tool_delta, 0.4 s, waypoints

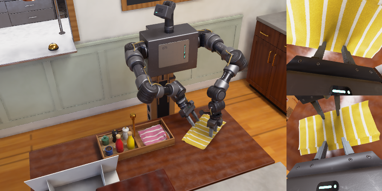R 276 1231 1444, 53 76 -39, -59 0 -81, 46. L 377 1255 1368, -1 100 0, 61 1 79, 50. Base. Camera 1272, -3 57 82, 100 4 0

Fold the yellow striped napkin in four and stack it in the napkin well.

L500500505 B500500500
